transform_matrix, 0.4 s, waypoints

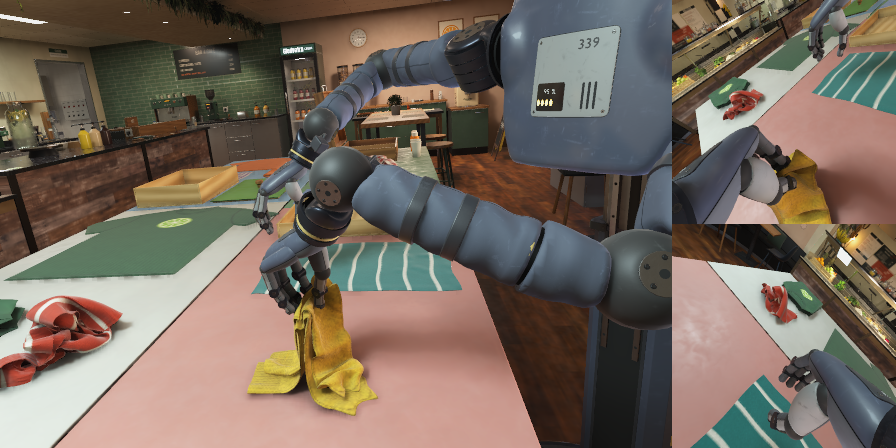R 427 -431 942, 0 0 -100, 95 -32 0, 40, tips 15 19 124, 21 75 125, 4 74 125, -12 75 121, -28 77 109. L 511 -120 921, -16 -11 -98, -51 86 -1, 5, tips 15 -31 125, 22 -50 126, 4 -51 127, -13 -49 122, -27 -49 109. Base. Camera 731 440 1203, -42 -86 -28, -88 47 -10
right matrix: 0.315 0.949 -0.001 0.427 0.949 -0.315 -0.001 -0.431 -0.002 -0.001 -1.000 0.942; gripper: 0.040; thumb: 0.015 0.019 0.124; index: 0.021 0.075 0.125; middle: 0.004 0.074 0.125; ring: -0.012 0.075 0.121; little: -0.028 0.077 0.109
left matrix: -0.845 -0.511 -0.159 0.511 -0.500 0.859 -0.107 -0.120 0.191 -0.011 -0.981 0.921; gripper: 0.005; thumb: 0.015 -0.031 0.125; index: 0.022 -0.050 0.126; middle: 0.004 -0.051 0.127; ring: -0.013 -0.049 0.122; little: -0.027 -0.049 0.109
base: 0.000 0.000 0.000

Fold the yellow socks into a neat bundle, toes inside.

right matrix: 0.307 0.952 -0.001 0.427 0.952 -0.307 -0.001 -0.430 -0.001 0.000 -1.000 0.943; middle: 0.004 0.075 0.125; ring: -0.012 0.074 0.121
left matrix: -0.744 -0.604 -0.286 0.543 -0.559 0.797 -0.227 -0.180 0.365 -0.009 -0.931 0.970; gripper: 0.000; thumb: 0.021 -0.077 0.102; index: 0.018 -0.026 0.113; middle: 0.005 -0.036 0.119; ring: -0.013 -0.047 0.121
